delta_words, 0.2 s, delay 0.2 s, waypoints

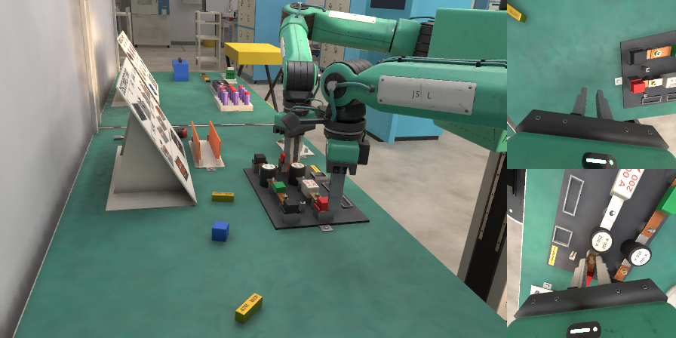R 116 373 1006, 0 100 0, -71 0 -70, 18. L 158 325 667, 0 100 0, 14 0 99, 18. Base. Camera 1229, 2 38 93, 100 -4 0

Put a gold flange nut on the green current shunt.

R right 12 up 29 away 64 ccw 31 L right 0 tipleft 1 B500500500
